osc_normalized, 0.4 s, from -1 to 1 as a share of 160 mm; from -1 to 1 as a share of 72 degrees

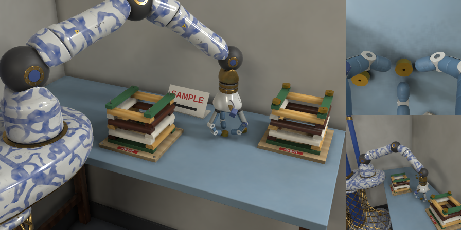R 571 -261 814, -1 0 -100, -22 98 0, 37, tips 0 -26 132, 22 13 133, -23 13 132. Base. Camera -430 -826 1463, 70 55 -46, 61 -79 0

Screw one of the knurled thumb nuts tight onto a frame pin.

[0.001, 0.003, -0.063, 0.000, 0.000, 0.000, 0.48, 0.000, 0.000, 0.000, 0.000, 0.000, 0.000, 0.000, 0.000, 0.000, 0.000, 0.000, 0.000]
